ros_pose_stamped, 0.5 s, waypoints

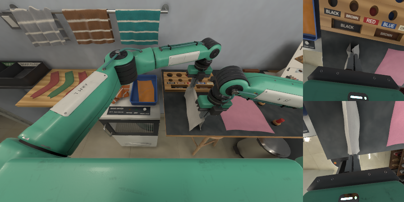R 367 -242 967, 0 0 -100, 1 -100 0, 3. L 573 -245 967, 0 0 -100, 0 -100 0, 2. Base. Head 0 52. Camera 130 -3 1382, 61 0 -79, 0 -100 0
right_pose: {position: {x: 0.3673, y: -0.2416, z: 0.9668}, orientation: {x: -1.000, y: -0.003, z: 0.001, w: 0.002}}
right_gripper: {position: 0.0026}
left_pose: {position: {x: 0.5726, y: -0.2449, z: 0.9673}, orientation: {x: -1.000, y: 0.001, z: -0.001, w: 0.002}}
left_gripper: {position: 0.0019}
base: {forward: 0.0000, left: 0.0000, turn_left: 0.000}
head: {pan: 0.002, tilt: 0.906}

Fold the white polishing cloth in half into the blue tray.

right_pose: {position: {x: 0.3926, y: -0.2101, z: 1.0179}, orientation: {x: -1.000, y: -0.002, z: 0.004, w: 0.002}}
right_gripper: {position: 0.0055}
left_pose: {position: {x: 0.5972, y: -0.2143, z: 1.0181}, orientation: {x: -1.000, y: 0.000, z: 0.000, w: 0.001}}
left_gripper: {position: 0.0000}
base: {forward: -0.0001, left: -0.0009, turn_left: 0.001}
